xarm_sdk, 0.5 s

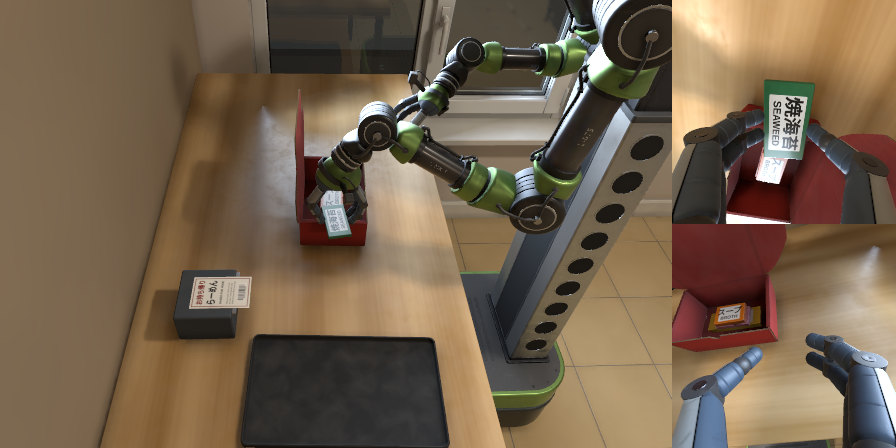R 344 -139 148, 72 2 -70, -6 -99 -9, 47, tips 0 -33 145, 12 32 146, -12 32 147. L 500 143 123, -1 1 -100, 99 11 -1, 46, tips 0 34 145, 12 -29 146, -12 -29 146. Base. Camera 568 947 928, -6 -69 -72, -100 5 3
right.set_servo_cartesian([343.8, -139.2, 148.4, -172.8, -45.3, -8.5])
right.set_gripper_position(319)
right.move_thumb(0.0, -32.8, 145.4)
right.move_index(11.5, 31.8, 146.4)
right.move_middle(-11.5, 31.5, 146.7)
left.set_servo_cartesian([499.9, 143.4, 122.9, -179.6, -0.8, 96.6])
left.set_gripper_position(309)
left.move_thumb(0.0, 33.7, 145.0)
left.move_index(11.5, -29.4, 146.4)
left.move_middle(-11.5, -28.9, 146.4)
base.move(0.0, 0.0, 0.0)

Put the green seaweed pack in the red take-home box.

right.set_gripper_position(321)
right.move_index(11.5, 32.0, 146.4)
right.move_middle(-11.5, 31.9, 146.7)
left.set_servo_cartesian([493.5, 2.1, 119.0, -179.7, -0.2, 87.2])
left.set_gripper_position(208)
left.move_thumb(0.0, 29.9, 144.5)
left.move_index(11.5, -26.2, 145.8)
left.move_middle(-11.5, -25.7, 145.8)
base.move(-0.1, -0.1, 0.0)
